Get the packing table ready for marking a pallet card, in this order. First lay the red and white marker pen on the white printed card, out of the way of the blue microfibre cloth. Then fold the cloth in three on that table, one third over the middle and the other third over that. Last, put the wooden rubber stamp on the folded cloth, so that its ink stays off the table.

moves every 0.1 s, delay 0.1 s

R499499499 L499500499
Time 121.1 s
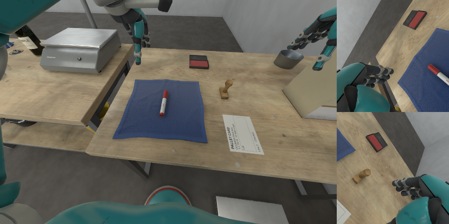C553 R563526305500600500510500599064t510492581i514569582m503570583r492570580l481569568e586521250 L485529314500600500490500401063t510508581i514431582m503430583r492430580l481431568e436513280

R499496499 L499497498e503504504
R499490498e498498507 L499490498e508509509
R499485498e497496509 L499485498e511510512
R499486499e497495508 L499486499e512509511
R499492499e497497506 L499492499e512511509
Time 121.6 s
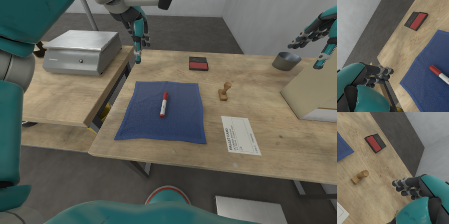C553 R563526306500600500510500599064t510492581i514569582m503570583r492570580l481569568e585525253 L485529315500600500490500401063t510508581i514431582m503430583r492430580l481431568e439522285

Re498501505 L499498499e509511505
hold
hold
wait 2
Rr500497501
Ri501500500m501500500r500482499l501490504
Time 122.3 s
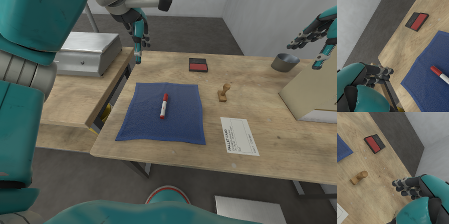C553 R563526306500600500510500599064t510492581i514569582m503570583r492570580l481569568e585525254 L485529315500600500490500401063t510508581i514431582m503430583r492430580l481431568e441525286

Rr501461485l503470501
Ri502500500m501500500r502462468l505459485
Ri501500500m501500500r501479468l503470469
Rr501494480l502488474
Rr500500492l500500487
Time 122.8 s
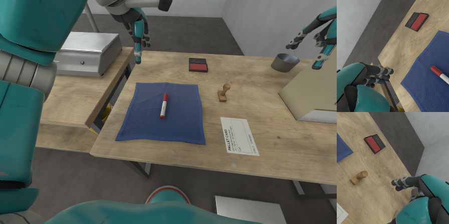C553 R563526306500600500510500599064t510492581i516569582m504570583r493527549l486525548e585525254 L485529315500600500490500401063t510508581i514431582m503430583r492430580l481431568e441525286

Rr500500496l501500496
Rr500500499
Rr500500499l500500499 Lr500503501
Rl500501499 Li501500500m501500500r500518499l501510504
Rl500500499 Lr501539485l503530501
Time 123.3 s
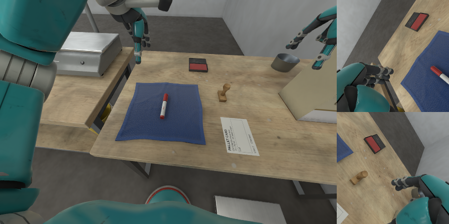C553 R563526306500600500510500599064t510492581i516569582m504570583r493526544l486526540e585525254 L485529315500600500490500401063t510508581i514431582m503430583r492436581l482434569e441525286

Rl500500499 Li502500500m501500500r502538468l505541485
Li501500500r501522466l503530469
hold
Ll500501487
hold
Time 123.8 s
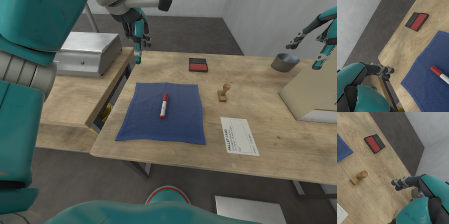C553 R563526306500600500510500599064t510492581i516569582m504570583r493526543l486526539e585525254 L485529315500600500490500401063t510508581i516431582m504430583r493474544l486475542e441525286

R497501499500499500500t500512501i500490501m500491500 L498501498t500488501i500510501m500509500l500499498
R493505501501497499500t500514501i500486501m500488500 L496505497t500486501i500514501m500512500
R487510503501494497500t500512500i500488500m500488500 L493510495t500488500i500512500m500512500e488502495
R479516505502489496500t500502500i500501500m500498500 L488517493500501500500t500490500i500509500m500512500e480503491
R472521507502485495500t501520497i499491499m500489498r500500499l500500499 L484522492t500491499i500504499m500506499r500500499l501500499e474505487
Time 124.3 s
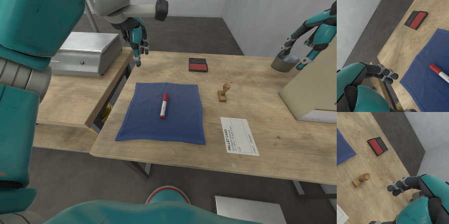C553 R558530307503600501501499600042t510506582i516557583m504558583r493526543l486526539e584526255 L483533313500600500489500401037t510493582i516446583m504445583r493474544l486474540e436526284

R468523509502484494500t500506500i500499500m500498500r500500501l501500500 L482526491500501500500t500496500i500502500m500502500e472506484
R467525509503483494500t502525493i499487498m500488498r500500499l500500499 L482527491500501500500t501487498i500506499m500506499e474508484
R468525509503483494500t500492501i501501500m500501501r500500501l500500501 L483527491500501499500t503471488i499516496m500515495r500500499l500500499
R469526509503483494500t499489501 L483527490500501500500t500503500i500501500m500501500r500500501l500501500
R469526509502483494500 L483527490500502500500r500500501l500500501
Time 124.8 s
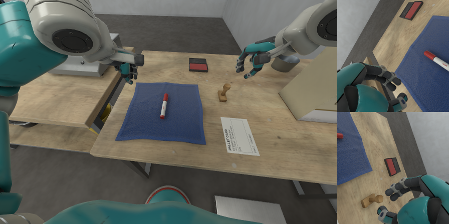C553 R542543313513599508471496595027t510514582i516551583m504552583r493526544l486526540e581532262 L474548309500600500488500401003t511471577i515458581m504457580r494474543l486474539e424530275

R468525509502483494500i500502500m500502500 L483526491
R468525509503483494500t500498500 L483526491500501500500
R469525509503483494500 L483527491
R470526509503483494500 L483527490500501500500
R470526509503483494500 L483527490
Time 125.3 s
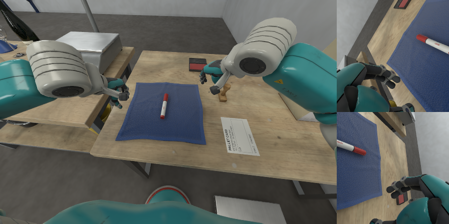C553 R526557319520596518442497581036t510508582i516553583m504554583r493526544l486526540e573538269 L465562305500600500485500401029t510489582i516450583m504450582r494474544l486474540e415535263

R470525509502483494500 L483527491501501500500
R469526509503483495500 L484527491501502500500
R468526509504483495500e479505512 L484527491
R468527509504483496500e479498512 L485525491500501500500
R468527509505483497500e478495512 L487522492
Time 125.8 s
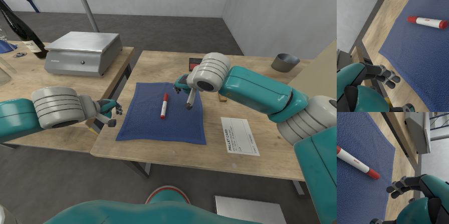C553 R509572324522593530420500559036t510508582i516553583m504554583r493526544l486526540e562542276 L456577300500600500483501401029t510489582i516450583m504450582r494474544l486474540e410535251

R469528509505484497500e474490513 L490517493
R470527509505484497500e469486514 L494510496
R474522508505486498500e470486511 L498504498500501500500
R481516505504490499500e474490508
R489509502502494499500e481494505
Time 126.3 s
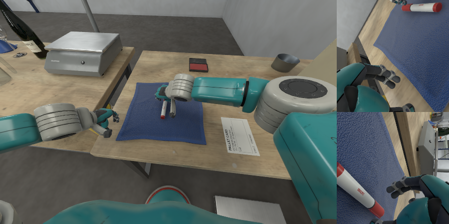C553 R494585330517588543407500536036t510508582i516553583m504554583r493526544l486526540e549536282 L453582299501600500482500402029t510489582i516450583m504450582r494474544l486474540e409534248

R496504500501497499500e490498502
hold
hold
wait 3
R502499496 L501499498
hold
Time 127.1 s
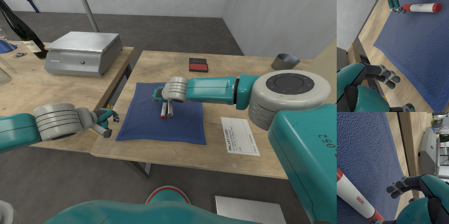C553 R493586330517588544406501534036t510508582i516553583m504554583r493526544l486526540e547535282 L453582299501600500482500402029t510489582i516450583m504450582r494474544l486474540e409534248

L501499498
R501499498 L501499498
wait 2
R502499500500501501500
R503499503500504501500
R504500509500508500500
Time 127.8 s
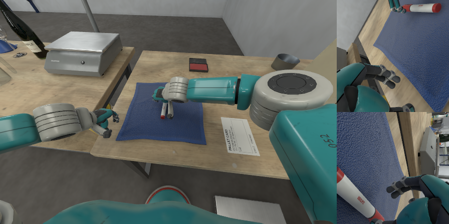C553 R494585330516588544406500535036t510508582i516553583m504554583r493526544l486526540e547535282 L453582299501600500482500402029t510489582i516450583m504450582r494474544l486474540e409534247

R505501515500513500500
R506501519500516500500
R507501520500516500500
R507500517501514500500
R505500511501510501500
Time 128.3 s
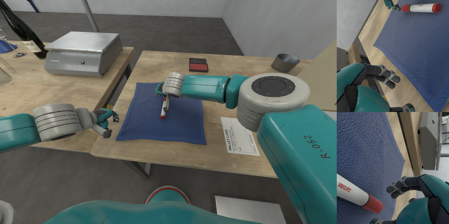C553 R496586340527588538418500557036t510508582i516553583m504554583r493526544l486526540e539537282 L453582299501600500482500402029t510489582i516450583m504450582r494474544l486474540e409534247

R503499505500505501500
R502499500500502500500
hold
hold
hold
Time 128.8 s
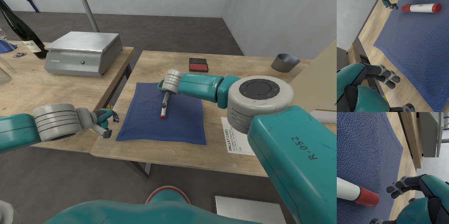C553 R497586342529588536422500563036t510508582i516553583m504554583r493526544l486526540e537538282 L453582299501600500482500402029t510489582i516450583m504450582r494474544l486474540e409534247

R501499494500498500500
R500499489500495500500
R499499483500491500500
R498499477500488500500
R497499473500486500500
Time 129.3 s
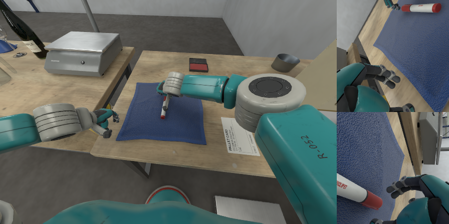C553 R496586335524588540414500551036t510508582i516553583m504554583r493526544l486526540e543536282 L453582299501600500482500402029t510489582i516450583m504450582r494474544l486474540e409534247

R497500474500487500500
R498500480500490500500
R499500486500493500500
hold
hold
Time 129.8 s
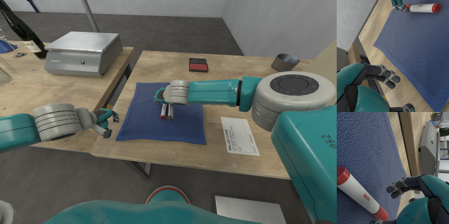C553 R495586328518588543408500539036t510508582i516553583m504554583r493526544l486526540e548535282 L453582299501600500482500402029t510489582i516450583m504450582r494474544l486474540e409534247

R500499498
hold
R501500498
R502502498500499500500
R502504499
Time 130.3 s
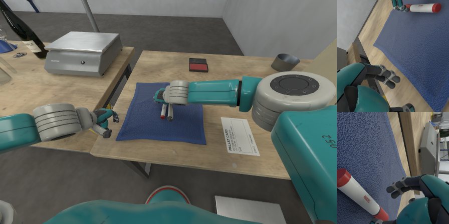C553 R495587328518588543408500538036t510508582i516553583m504554583r493526544l486526540e548535282 L453582299501600500482500402029t510489582i516450583m504450582r494474544l486474540e409534247

R502505499
R502505499
R502505499500499500500
R502505498
R501505498
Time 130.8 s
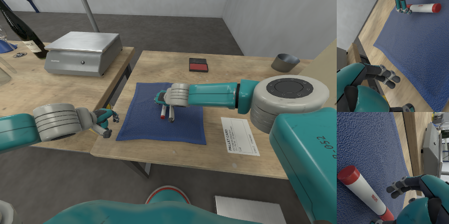C553 R495589329518588543407500537036t510508582i516553583m504554583r493526544l486526540e548537282 L453582299501600500482500402029t510489582i516450583m504450582r494474544l486474540e409534247

R501505498
R501506498
R501506498
R501505498
R501505498
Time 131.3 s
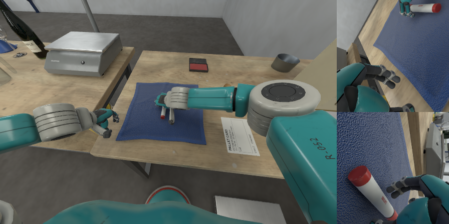C553 R495593329518588543407500537036t510508582i516553583m504554583r493526544l486526540e547539281 L453582299501600500482500402029t510489582i516450583m504450582r494474544l486474540e409534247

R501505498
R501505498
R501505498
R502506498
R502498499
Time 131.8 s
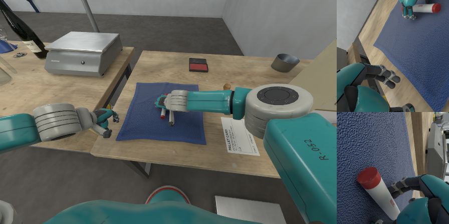C553 R495595329517588544407500537036t509508582i514553582m504554583r493526544l486526540e547541282 L453582299501600500482500402029t510489582i516450583m504450582r494474544l486474540e409534248

hold
R501499499i502500500
Ri501500500
hold
hold
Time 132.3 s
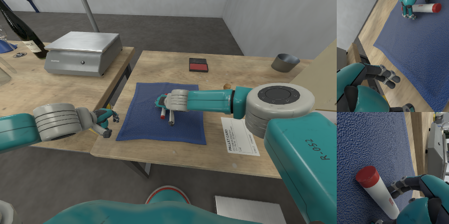C553 R495594329518588543407500537036t510508582i516553583m504554583r493526544l486526540e547541281 L453582299501600500482500402029t510489582i516450583m504450582r494474544l486474540e409534248

R501499498
R501498498t500505500i500495500m500495500
R501498498
Rt500505500i500495500m500495500
Rt500505500i500495500m500495500
Rt500505500i500495500m500495500
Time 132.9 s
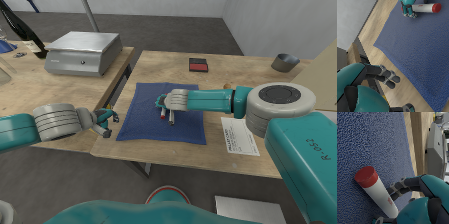C553 R495594329518588543407500537026t510513582i516549583m504548583r493526544l486526540e547540281 L453582299501600500482500402029t510489582i516450583m504450582r494474544l486474540e409534247

Rt500505500i500494500m500495500
Rt500505500i500494500m500495500
R501499498t500501500i500494500m500498500
Ri500493500m500500499
Rt500500499i499493499m500500499
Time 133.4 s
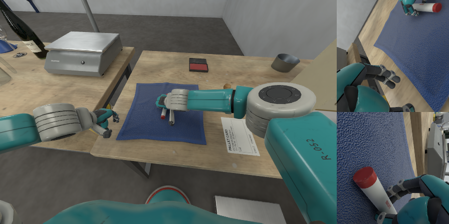C553 R495594329518588543407500537016t510517583i516540584m504544583r493526544l486526540e547540281 L453582299501600500482500402029t510489582i516450583m504450582r494474544l486474540e409534247

Ri499492499
Rt501509498i499495498m500496499r500500499l500500499
Rt502517496i498493497m500493498r500500498l500500498
Rt503522493i497491495m499491497l501500498
R501499498r500500498
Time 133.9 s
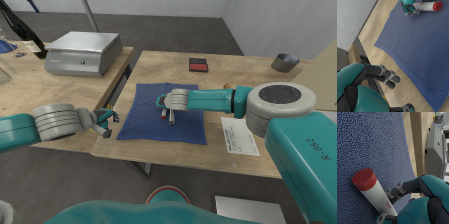C553 R495594329518588543407500537012t510518582i516538583m505542582r493526543l486526538e547540281 L453582299501600500482500402029t510489582i516450583m504450582r494474544l486474540e409534247

R501495498t502519493r500500498l501500498
R501489498
R501481498r500500498
R501476498
R501474498t502516494i499491496m500493497r500500498l500500498
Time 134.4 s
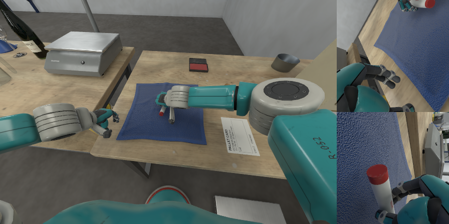C553 R495588329518588543407500537011t510519582i515539583m503542582r494526540l486526536e548535282 L453582299501600500482500402029t510489582i516450583m504450582r494474544l486474540e409534247

R501477498t501513496i500492497m500495498
R501485498
Rr500501499l500501499
hold
hold
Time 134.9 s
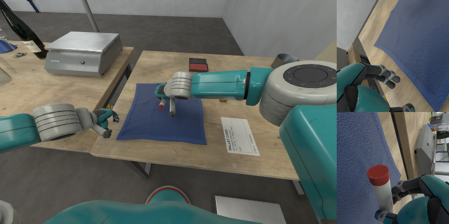C553 R495581329518588543407500537012t510519582i516538583m503542583r494527538l486526534e549531282 L453582299501600500482500402029t510489582i516450583m504450582r494474544l486474540e409534247

hold
R507500495501501500500
R515500491501502500500e511493497
R528501485501503500500
R538501480502504499500
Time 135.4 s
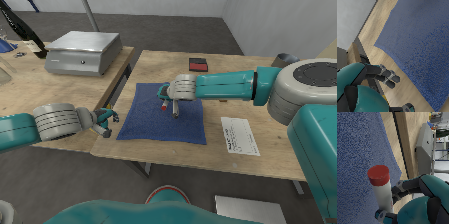C553 R501581326519588544408500540012t510519582i516538583m503542583r494527538l486527534e555529280 L453582299501600500482500402029t510489582i516450583m504450582r494474544l486474540e409534247

R544502476502506499500
R546502475502506499500
R546502475502506499500
R546502475502506499500t502514495i498492497r500501499l500501500
R546502475502506499500
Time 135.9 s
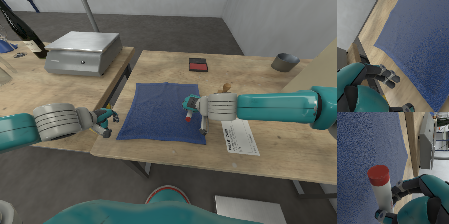C553 R525582314525586545413500549012t510519582i516538583m503542583r494527538l486527534e576531267 L453582299501600500482500402029t510489582i516450583m504450582r494474544l486474540e409534247

R546502475502506499500
R546501476502506499500
R546502476502506499500
R544506477502506499500
R540510479502505499500
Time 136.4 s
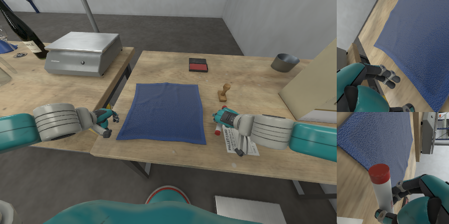C553 R549584302531584545418499558011t511519582i516539583m503542583r494528537l486528534e590533244 L453582299501600500482500402029t510489582i516450583m504450582r494474544l486474540e409534248

R534515482501504499500
R526518486501504499500
R516516491e500507488
R507511495e499508494
R503508498500501500500e499508497
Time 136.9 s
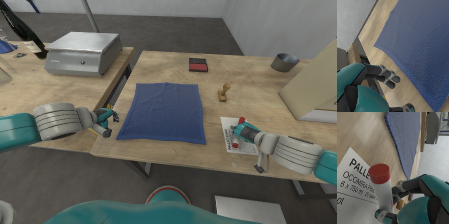C553 R561591296534583545422499562011t511519582i516539583m503542583r494528537l486528534e592536233 L453581299500600500482500402029t510489582i516450583m504450582r494474544l486474540e409534248

R502507498t501513496i497491497m501494498e499512496 Le500500501
R501506498e498512496
R502506498t501508498i499494498m500496499e498510497
R501504498t500502500i501499500m499500500
Rt500499500i501502500m499502500
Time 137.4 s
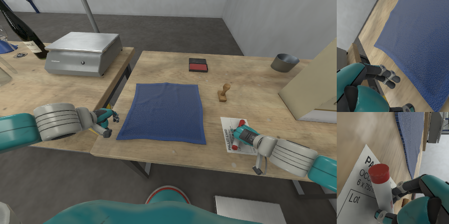C553 R561595296534583545422499563014t511518582i516539583m504543583r494528537l486528534e591541231 L453582299500600500482500402029t510489582i516450583m504450582r494474544l486474540e409534248

Rt500497500i501504500m499504500
Rt500493499i501511499m500508499r500500501l500500501
Rt500493500i500510499m500506500r500498502l500500502
Rt499497500i499506500r500499504l500499503
Ri499502500m501501500l500499502
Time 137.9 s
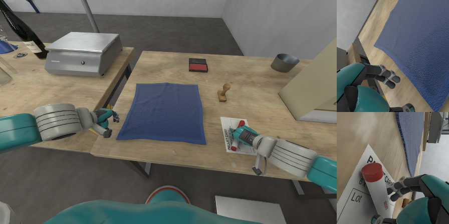C553 R561594296534583545422499563029t510511582i516550583m503550583r494527540l486527536e591541231 L453582299500600500482500402029t510489582i516450583m504450582r494474544l486474540e409534248

Rr500500502l501498502
Rr500500503l500499502
Rr500500501l500499502
Rr500500501
Rr500500501
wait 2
R499500499
R499500500
hold
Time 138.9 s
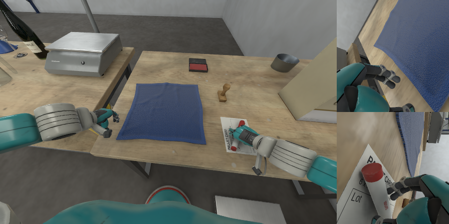C553 R561595296534583545422499563029t510512582i516550583m504550582r494527543l486525539e591541231 L453582299500600500482500402029t510489582i516450583m504450582r494474544l486474540e409534248

hold
hold
R500495498 L503503498
R499490498 L505506496500501500500
R497485498500502501500 L507508495
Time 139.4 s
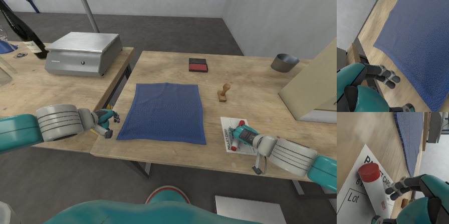C553 R561592296534583545422498563029t510512582i516550583m504550582r494527543l486525539e591540231 L455584298500600500481500402029t510489582i516450583m504450582r494474544l486474540e409535249

R494482499499504502500 L508509495500501500500
R489485499497508505500 L506506496
R484491498496511508500
R480496498495513509500 L500500499
R479498498495514510500
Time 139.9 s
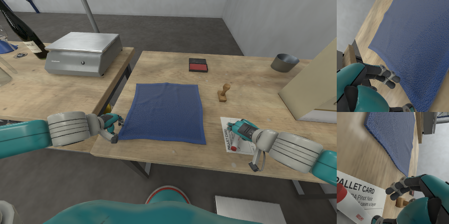C553 R553587296531589533435495576029t510512582i516550583m504550582r494527543l486525539e591541233 L456586298500600500481500402029t510489582i516450583m504450582r494474544l486474540e409536251

R479498498495514510500 L500500499
R479498498495514510500
R479498498495514510500
R479499498494514510500
R479499498494514510500
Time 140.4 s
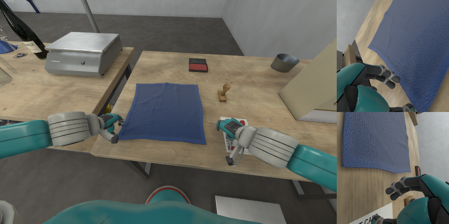C553 R542586295520597516458493591029t510512582i516550583m504550582r494527543l486525539e587550241 L457586297500600500481500402029t510489582i516450583m504450582r494474544l486474540e409536251

R479499498495515510500
R479499498495515509500
R479498498495514509500
R480498498495513510500
R482499498495512509500
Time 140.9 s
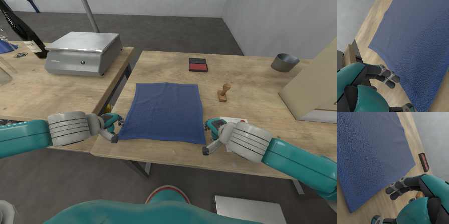C553 R532586294507600505481497598029t510512582i516550583m504550582r494527543l486525539e580559249 L457586297500600500481500402029t510489582i516450583m504450582r494474544l486474540e410536250

R487500498496510507500
R492499498498507504500
R496499498499503502500
hold
hold
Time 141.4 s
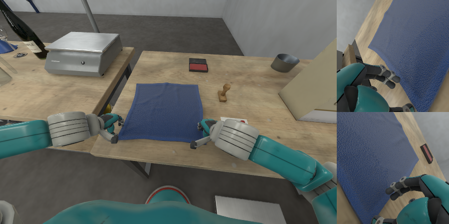C553 R527586293500600500492500600029t510512582i516550583m504550582r494527543l486525539e576562252 L457586297500600500481500402029t510489582i516450583m504450582r494474544l486474540e410536250

hold
hold
hold
R501500499
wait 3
R502503500 L500504499
R502508500 L500508499
R503513500 L501513499
R503516500501499501500 L501516499500500501500
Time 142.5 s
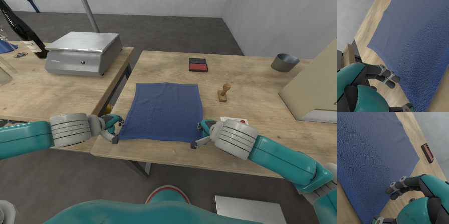C553 R528588293500600500492500600029t510512582i516550583m504550582r494527543l486525539e577563251 L456588297500600500481500402029t510489582i516450583m504450582r494474544l486474540e410537251

R503516500 L501516498
R502513499500500500500 L500513498
R500509499 L500509499
R500505499t500501500 L500505500t500499500
R500502500t501506499i500497500m500498500 L501502500t500493500i500503500m500502500r500500499l500500499
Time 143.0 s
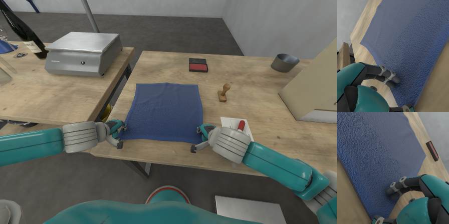C553 R529595294500600500491500600029t510512582i516550583m504550582r494527543l486525539e577564249 L457595298500600500481500402028t510489582i516451583m504450582r494474544l486474540e411540253

R500501501t501512498i500494499m500495499r500500498l501501499 L501501501t501488498i499505499m500505499r500500498l500500498
R500501502t501515497i499492499m500493499l501500498 L501501502t501485497i499507499m500507499
R500501501t501512497i499493499m500494499l501500498 Lt501488497i499508499m500507499r500500498
R500500501t501508498i499494499m500495499r500500498 L500500501t500492498i500506499m500505499r500500498l501500498
R500500501t500505498i500495499m500496499l500500498 L500500501t500494498i500505499m500504499
